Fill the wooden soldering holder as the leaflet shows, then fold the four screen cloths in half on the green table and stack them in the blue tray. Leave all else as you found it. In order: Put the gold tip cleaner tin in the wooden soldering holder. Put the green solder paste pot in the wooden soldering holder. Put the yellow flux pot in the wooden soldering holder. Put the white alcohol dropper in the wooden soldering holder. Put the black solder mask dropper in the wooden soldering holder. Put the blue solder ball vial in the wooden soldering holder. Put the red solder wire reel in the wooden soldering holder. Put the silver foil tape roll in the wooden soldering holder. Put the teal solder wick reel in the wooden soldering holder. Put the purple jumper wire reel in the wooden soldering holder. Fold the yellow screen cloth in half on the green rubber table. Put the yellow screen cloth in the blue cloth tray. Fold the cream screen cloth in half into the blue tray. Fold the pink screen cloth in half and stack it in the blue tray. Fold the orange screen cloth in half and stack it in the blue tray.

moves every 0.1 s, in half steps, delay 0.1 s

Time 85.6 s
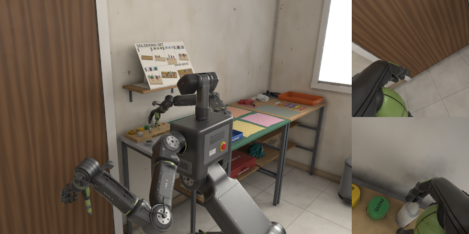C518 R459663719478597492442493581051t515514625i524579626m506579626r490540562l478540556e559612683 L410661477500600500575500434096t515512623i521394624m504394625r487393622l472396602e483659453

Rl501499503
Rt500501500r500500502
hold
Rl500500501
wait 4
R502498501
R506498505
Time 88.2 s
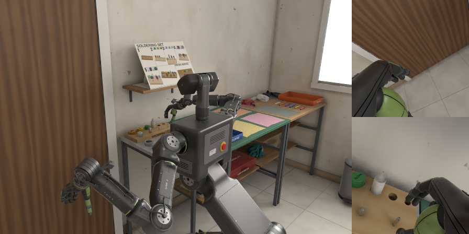C518 R493652716470595503443480580050t515514625i524579626m506580626r490540566l478539559e596615677 L410661477500600500575500434096t515512623i521394624m504394625r487393622l472396602e483659453

R549500481488498492500
R546504482488498492500
R543504483488500492500
R535504488490500493500
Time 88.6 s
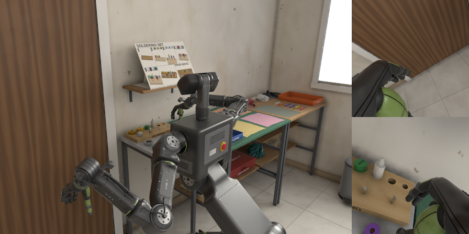C518 R502653712475597497442488581050t515514625i524579626m506580626r490540566l478539559e603617673 L410661477500600500575500434096t515512623i521394624m504394625r487393622l472396602e483659453

R522502491494500495500
R511502496
hold
R499500502
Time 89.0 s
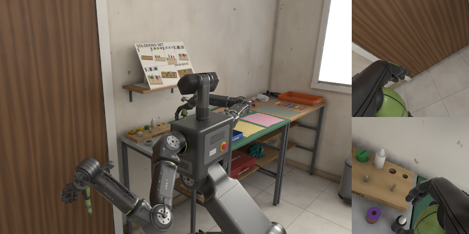C518 R507653710478597493442493581050t515514625i524579626m506580626r490540566l478539559e605618672 L410661477500600500575500434096t515512623i521394624m504394625r487393622l472396602e483659453

hold
R499500502t500505500i500495500m500495500
R499506502
R498514504498500499500t500505500i500495500m500495500
R500524504t500505499i500497499m500498499
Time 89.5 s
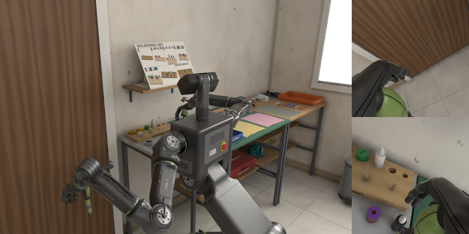C518 R507655710478597493442493581041t515519625i524574626m506575626r490540566l478539559e605618672 L410661477500600500575500434096t515512623i521394624m504394625r487393622l472396602e483659453

R500530504t500501500m500499500
R501530503
R499528502i500501500
R499528502
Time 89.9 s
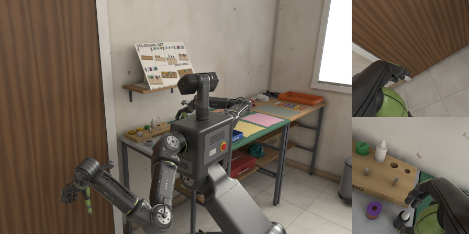C518 R507662710478597492442493581039t515520625i524573625m506574625r490540566l478539559e606619672 L410661477500600500575500434096t515512623i521394624m504394625r487393622l472396602e483659453

R499528502
R499524502
R499514502
R499508502
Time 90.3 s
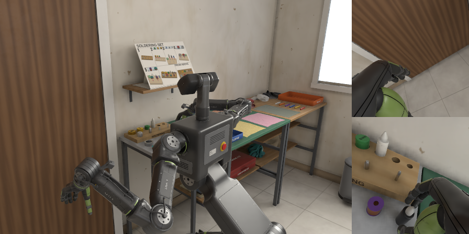C518 R507666710478597492442493581039t515520625i524573625m506574625r490540566l478539559e606620672 L410661477500600500575500434096t515512623i521394624m504394625r487393622l472396602e483659453

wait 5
R497500501
hold
R497500501
hold
hold
Rt500506500i500496501m500495500
Rt500507500
